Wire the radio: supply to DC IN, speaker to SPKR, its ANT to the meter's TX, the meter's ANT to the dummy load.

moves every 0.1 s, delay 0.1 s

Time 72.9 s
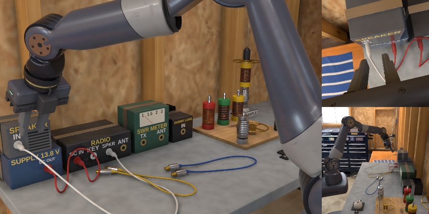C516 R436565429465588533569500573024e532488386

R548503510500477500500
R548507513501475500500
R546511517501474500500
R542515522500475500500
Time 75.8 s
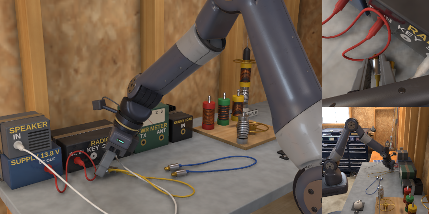C516 R466599450452587498495500600018e539490407

R503500496
R504500498500500500504
R506500500
R508500501
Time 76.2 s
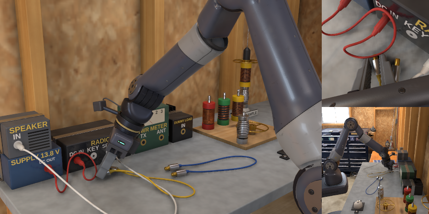C516 R467599448452587498495500600019e540489406

R508500501
R507500501
R504501500
hold
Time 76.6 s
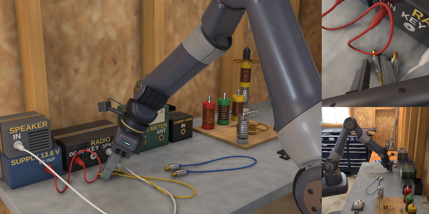C516 R470600448452587498496500600022e541489406

hold
R500499500500500501478
hold
hold
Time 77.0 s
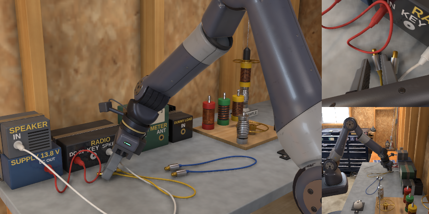C516 R470600448451587498495500600019e542489406

hold
hold
hold
R501500500500500500510
R501500500500500500507
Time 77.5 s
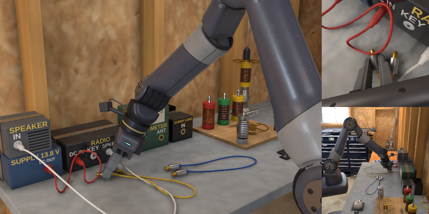C516 R470600448451587498496500600016e542489406

hold
hold
R501499499
R502498500
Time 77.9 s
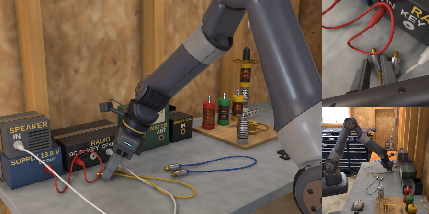C516 R470600448451587498496500600021e542489406

R503498500
R504500500
hold
hold
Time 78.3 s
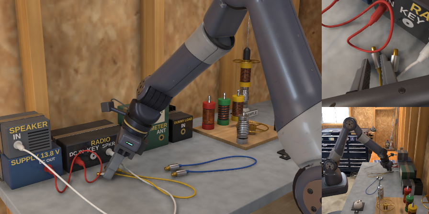C516 R471600448451587498496500600021e542488406

hold
R501500500500500500479
hold
hold
hold
